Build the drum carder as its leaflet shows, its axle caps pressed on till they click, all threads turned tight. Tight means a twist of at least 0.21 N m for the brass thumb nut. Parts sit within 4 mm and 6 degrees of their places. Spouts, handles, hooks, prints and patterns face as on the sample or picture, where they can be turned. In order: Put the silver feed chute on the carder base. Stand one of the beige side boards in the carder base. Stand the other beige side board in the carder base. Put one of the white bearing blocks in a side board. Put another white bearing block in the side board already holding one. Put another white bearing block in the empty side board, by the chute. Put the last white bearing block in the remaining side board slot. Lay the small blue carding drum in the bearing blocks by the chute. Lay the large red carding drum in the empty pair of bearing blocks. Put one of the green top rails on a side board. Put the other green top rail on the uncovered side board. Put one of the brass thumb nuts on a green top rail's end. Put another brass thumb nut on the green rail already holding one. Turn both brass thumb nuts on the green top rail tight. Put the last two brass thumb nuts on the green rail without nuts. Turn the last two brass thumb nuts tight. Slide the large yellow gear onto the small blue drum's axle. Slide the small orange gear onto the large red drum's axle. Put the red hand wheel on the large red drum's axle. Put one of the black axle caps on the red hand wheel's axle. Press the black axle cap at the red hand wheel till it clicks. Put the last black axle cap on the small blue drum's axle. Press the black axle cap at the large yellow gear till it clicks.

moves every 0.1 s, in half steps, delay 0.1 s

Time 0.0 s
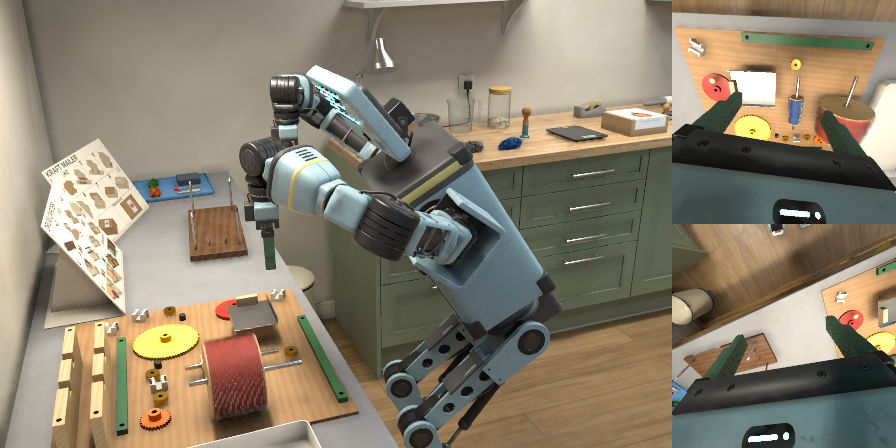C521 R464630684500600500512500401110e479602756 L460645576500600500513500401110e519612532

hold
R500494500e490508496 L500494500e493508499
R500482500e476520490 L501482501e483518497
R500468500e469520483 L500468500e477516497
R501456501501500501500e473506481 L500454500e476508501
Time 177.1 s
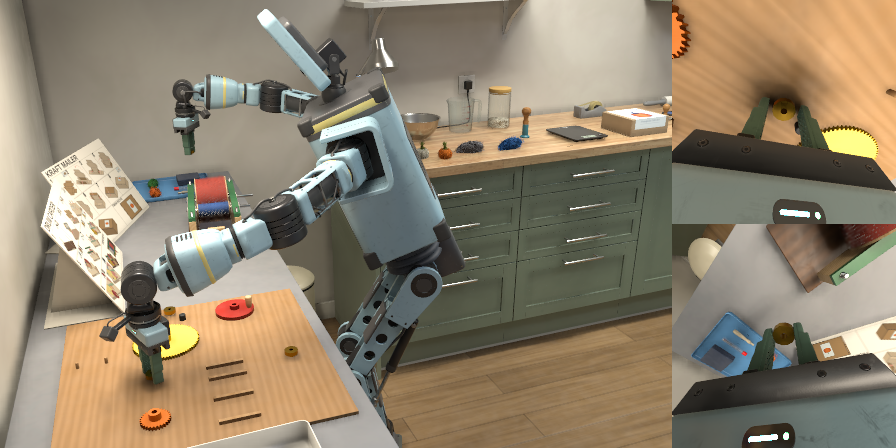C521 R364651820499600500480500402027e441605829 L397701551500600499436500577041e466625580

L500500500
L500500500500500500460
hold
hold
L500500500
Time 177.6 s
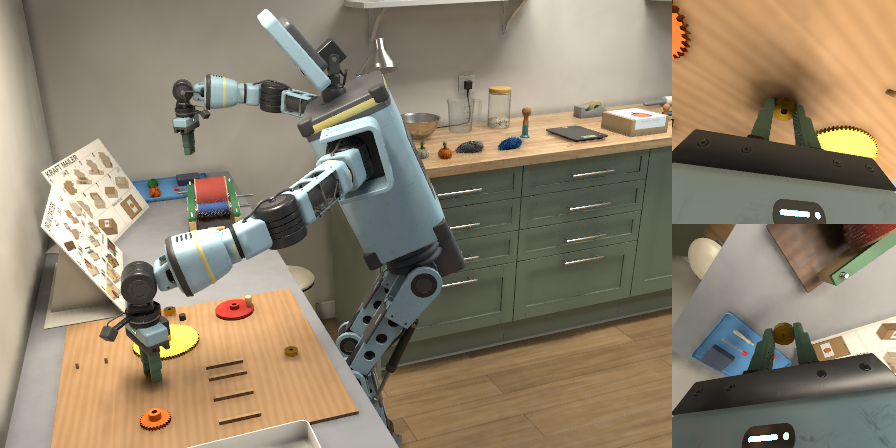C521 R364651820499600500480500402027e441605829 L397701551500600499436500577027e466625580

R501500496 L500498500
R503502472500496500500 L500486500
R509504443500494500500 L499470501
R512506418500492500500 L499456510500498500500
R515512407500490500500 L500450525501496499500
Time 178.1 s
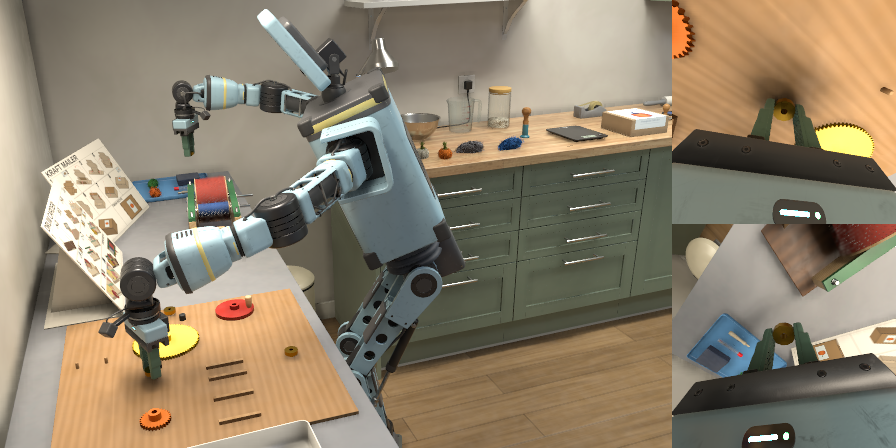C521 R366652809499600500483500401027e441605829 L397695552500600499436500577027e468623579

R513526408500488500500 L497448554501492499500
R510536419500490500500 L497450579499490499500
R507540445499492499500 L494458596500488500500
R504538470 L494466602500488500500e507484496
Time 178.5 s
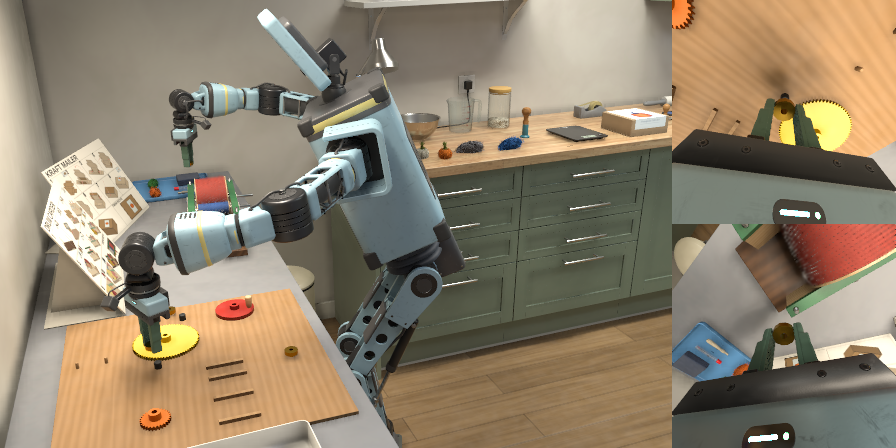C521 R368657793499600500490500400027e438608826 L396686564500600499431501573027e472620576

R503532489 L495474606501490499500e500486500
R500524497 L494476607501490499500
R499512501 L492476606501488499500
R500508500 L494478605500488500500
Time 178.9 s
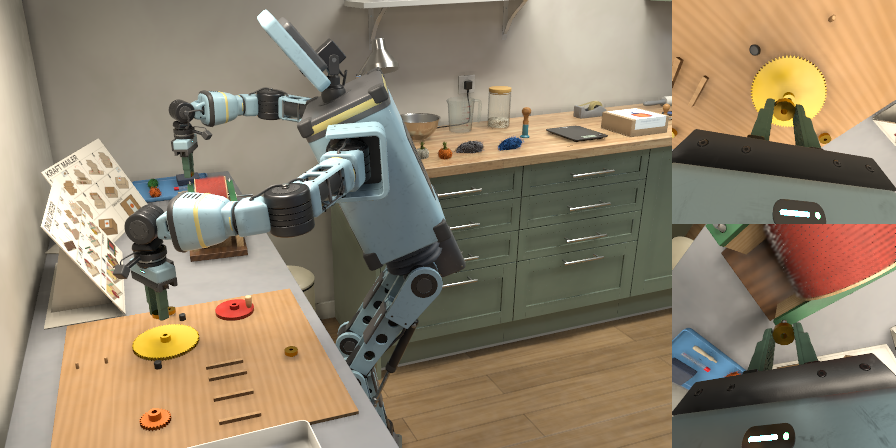C521 R368664791500600499491499400027e438611826 L395680587500600499426501567027e470618577

R500502500 L494478605501488501500
L494478605501490501500
L494478605501490499500e457490522
L492476606501488499500
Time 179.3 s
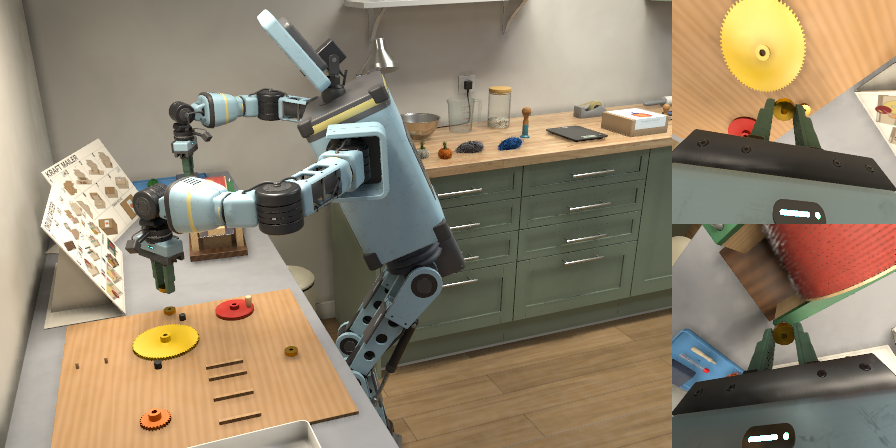C521 R369664791500600500491500400027e438611826 L394676610499600500420500561027e463617580

L492476606500488500500
L494478605500490500500
L494478605500490500500
R500500500 L495478606500488500500
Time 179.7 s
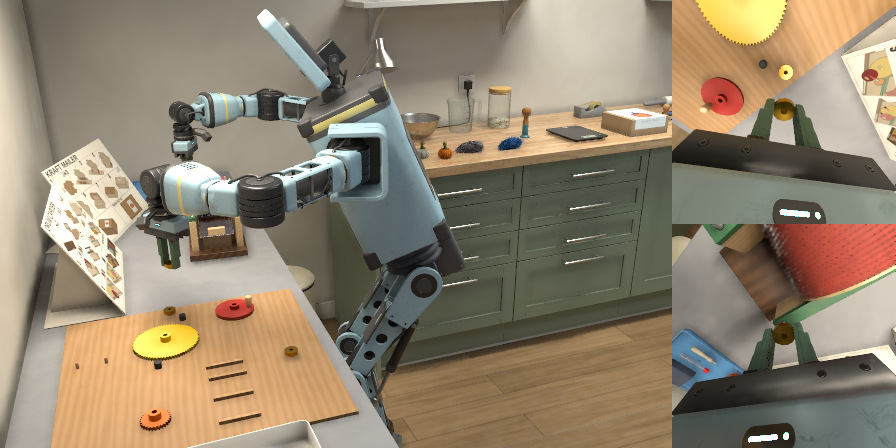C521 R368664791500600500491500400027e438611826 L392670635500600500415500553027e452615588

L495478606500488500500e445486549
L494478605501490499500e444484555
L492476606503490500500e446486559
L494478605501488501500e447490563
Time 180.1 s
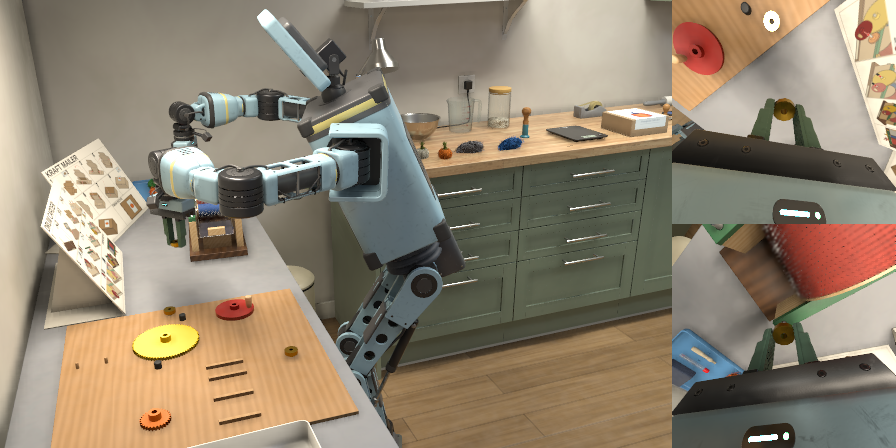C521 R368664791500600500491500400027e438611826 L391665658500600500411500546027e440613599

L494478605500488500500e449488570
L494476605500490500500e451486576
L494476605500490500500e454484582
R501502501500498500500 L494480605500490500500
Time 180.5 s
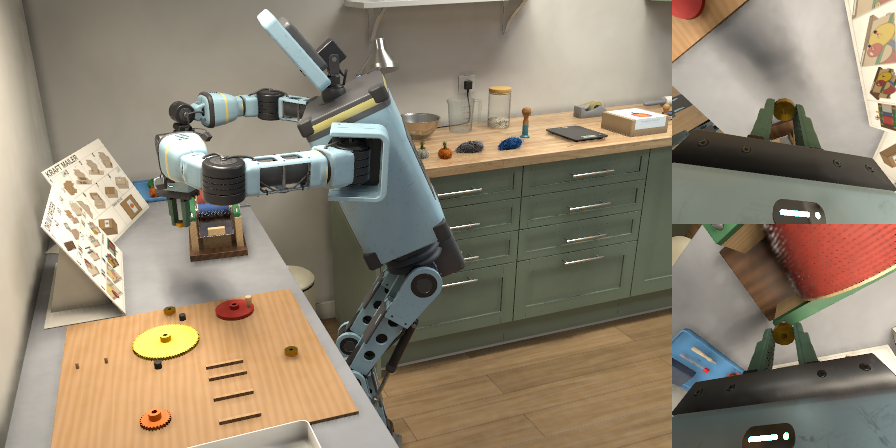C521 R368664791500600500491500400027e438611826 L389661681501600500407501538027e430610616

L492480606501488501500
R500498500 L495482606501488501500
L495494603500490500500
L495506595500490500500
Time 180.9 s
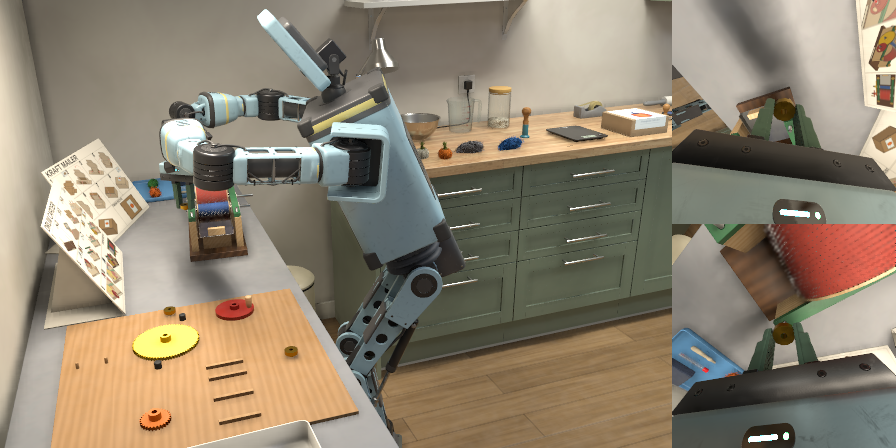C521 R369664791500600500492500400027e438611826 L388657701500600500405500531027e423608635

L495520569501490501500
L497530542501494501500
L498530518
L500524506
